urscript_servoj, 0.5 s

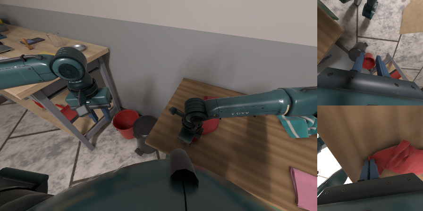R joints 87 26 -110 114 -106 75 26, 367 -73 816, 7 -5 -100, 91 -40 9, 3. L joints 93 69 -91 132 93 -91 79, 334 252 948, 0 0 -100, -27 96 0, 34. Torso joints 367. Base. Camera 109 11 1294, 67 10 -73, 15 -99 0
servoj([1.5146, 0.4489, -1.9135, 1.9958, -1.8492, 1.3165, 0.4473]) # right
rq_move(248) # right
servoj([1.6278, 1.2004, -1.5810, 2.3016, 1.6160, -1.5914, 1.3715]) # left
rq_move(176) # left
set_torso([0.367])
set_base([0.000, 0.000, 0.0000])

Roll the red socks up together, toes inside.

servoj([1.5055, 0.4596, -1.9078, 2.0178, -1.8335, 1.3026, 0.4355]) # right
rq_move(255) # right
servoj([1.6280, 1.2044, -1.5806, 2.3048, 1.6159, -1.5908, 1.3707]) # left
set_base([0.000, 0.000, -0.0002])
